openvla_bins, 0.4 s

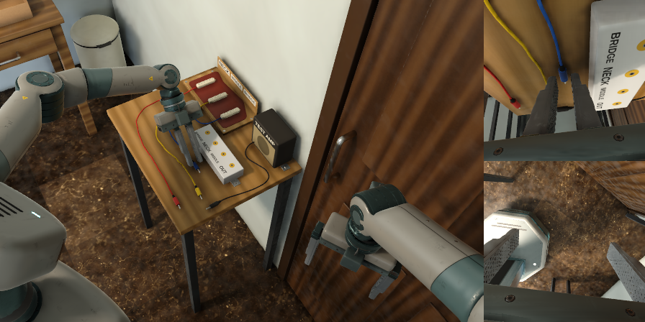R 199 227 908, -4 58 81, 87 42 -26, 128. L -141 -4 1354, 29 89 35, 85 -41 34, 20. Base. Camera 1135, 4 -58 -81

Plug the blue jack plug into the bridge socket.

128 128 128 128 128 128 255 128 131 132 127 130 127 39 128 128 128
